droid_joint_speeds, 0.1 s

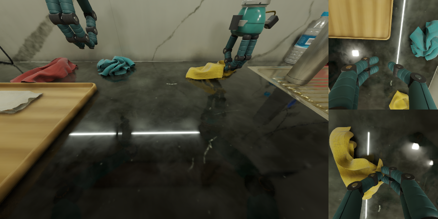R joints 82 47 -71 68 87 -86 -154, 567 -225 911, 0 -1 -100, -98 -19 1, 0, tips 0 -9 146, 12 3 146, -12 2 146. L joints 91 57 -73 92 -84 89 53, 498 181 1001, 2 -1 -100, 100 -1 2, 20, tips 0 19 145, 12 -18 146, -12 -18 146. Torso joints 487. Base. Head 0 42. Camera 192 0 1051, 74 0 -67, 0 -100 0

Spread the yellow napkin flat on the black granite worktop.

[-0.01, 0.01, 0.00, 0.04, -0.01, 0.01, 0.02, 1.00, 0.000, 0.000, 0.000, 0.000, 0.000, 0.000, 0.000, 0.000, 0.000, 0.00, 0.00, 0.00, 0.00, 0.00, 0.00, 0.00, 0.84, 0.000, 0.000, 0.000, 0.000, 0.000, 0.000, 0.000, 0.000, 0.000, 0.000, 0.000, 0.000, 0.00, 0.00, 0.00]
